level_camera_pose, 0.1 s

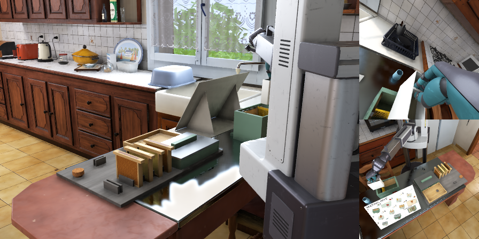R 436 287 1593, 4 100 5, 87 -6 49, 0, tips 10 41 122, 23 53 121, 6 55 125, -8 29 64, -17 31 56. Base. Camera 550, 0 29 96, 100 0 0
R609572648504600505587494549000t500500500i500500500m500500500r500500500l500500500 B500500500

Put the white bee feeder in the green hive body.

R609571648502600506578495562000t510540474i498489496m497468479r500500499l501500501
